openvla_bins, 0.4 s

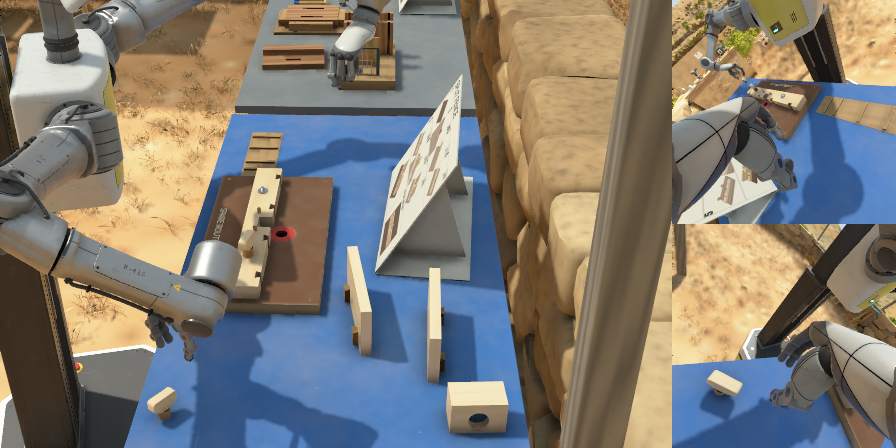R -273 207 1621, 2 83 55, -73 -37 58, 46, tips 14 20 134, 25 82 136, 7 82 135, -11 43 71. L 22 -335 2272, 1 84 54, 55 -46 70, 19, tips 16 -25 122, 17 -76 124, 7 -47 80, -11 -44 71. Camera 1923, -1 -84 -54

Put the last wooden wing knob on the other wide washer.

115 164 95 128 122 124 111 128 128 128 128 128 128 128 128 128 128 128 128 128 128 128 128 128 128 48 128 128 128 128 128 128 128 128 128 128 128 128
